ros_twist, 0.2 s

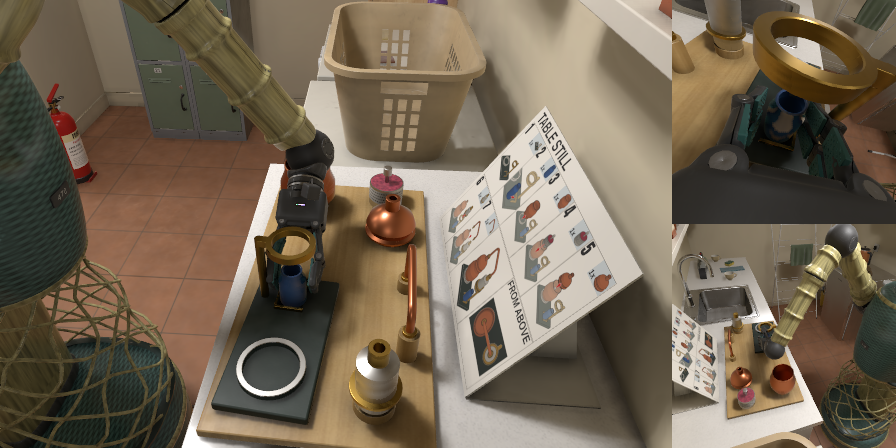R 688 -184 73, -2 -87 -50, -100 3 0, 53. Camera 798 -752 647, -6 78 -63, 100 8 1

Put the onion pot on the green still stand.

twist: {linear: {x: 0.006, y: 0.059, z: 0.033}, angular: {x: 0.00, y: 0.00, z: 0.00}}
gripper: {position: 0.053}
